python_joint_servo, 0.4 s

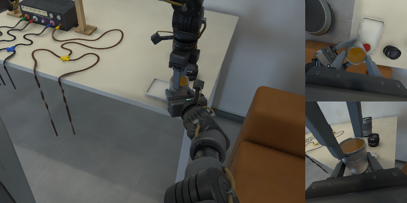R joints 50 -15 -68 32 -16 12 -145, 626 254 64, 36 88 -30, 92 -38 0, 61. L joints 98 20 -124 70 -62 17 84, 625 252 125, 0 0 -100, 86 52 0, 59. Torso joints 766. Camera 163 -241 686, 42 57 -71, 83 -56 3
right.servo_j([0.876, -0.269, -1.182, 0.553, -0.283, 0.213, -2.537])
right.gripper.move(0.061)
left.servo_j([1.704, 0.344, -2.164, 1.226, -1.090, 0.298, 1.461])
left.gripper.move(0.059)
torso.move(0.766)

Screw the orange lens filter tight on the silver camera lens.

right.servo_j([0.874, -0.268, -1.181, 0.554, -0.279, 0.217, -2.539])
right.gripper.move(0.055)
left.servo_j([1.722, 0.332, -2.215, 1.238, -1.046, 0.323, 0.984])
left.gripper.move(0.055)
torso.move(0.767)
